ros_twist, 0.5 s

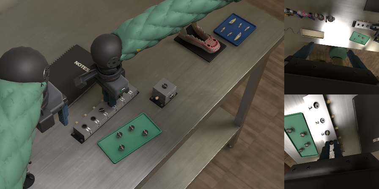R 761 58 48, 0 0 -100, 100 -3 0, 14. L 647 346 305, 0 0 -100, 0 -100 0, 110. Camera 152 577 1147, 41 -44 -80, -70 -72 4

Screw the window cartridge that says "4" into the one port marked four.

right_twist: {linear: {x: -0.002, y: -0.002, z: 0.024}, angular: {x: 0.00, y: 0.00, z: 0.00}}
right_gripper: {position: 0.028}
left_twist: {linear: {x: -0.002, y: -0.003, z: 0.002}, angular: {x: 0.00, y: 0.00, z: 0.00}}
left_gripper: {position: 0.110}
